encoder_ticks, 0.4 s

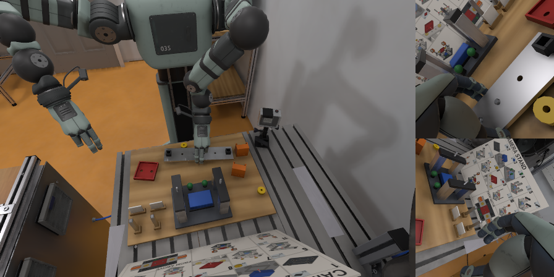R joints 161 64 22 128 41 -5 -64, 436 -266 222, 0 -1 -100, 86 51 -1, 44, tips 12 11 105, 20 68 106, 6 68 105, -8 34 55. L joints 106 -6 44 124 56 46 30, 383 20 24, 1 -5 -100, -99 14 -2, 52, tips 13 -9 105, 20 -74 106, 5 -74 105, -9 -36 47. Torso joints 745. Base. Camera 844 -40 635, -65 13 -75, 20 98 0
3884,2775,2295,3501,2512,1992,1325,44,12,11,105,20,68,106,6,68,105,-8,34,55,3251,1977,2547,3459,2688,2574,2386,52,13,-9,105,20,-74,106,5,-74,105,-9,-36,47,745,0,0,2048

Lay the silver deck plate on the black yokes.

3885,2776,2295,3502,2513,1992,1325,45,12,11,105,20,68,106,5,68,105,-8,34,55,3285,1983,2567,3484,2702,2552,2401,38,15,-38,98,20,-60,105,4,-59,103,-9,-36,47,745,0,0,2048
